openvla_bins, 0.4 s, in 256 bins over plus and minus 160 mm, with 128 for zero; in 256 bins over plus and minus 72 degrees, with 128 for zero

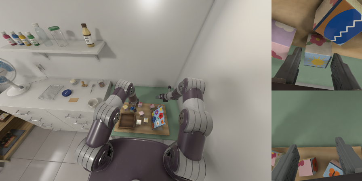R 244 74 914, -28 16 95, 96 13 26, 66. L -19 130 972, 1 24 97, -100 -1 1, 54. Base. Camera 871, 0 -66 -76

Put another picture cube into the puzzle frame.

128 128 128 128 128 128 179 129 128 128 128 128 128 52 128 128 128
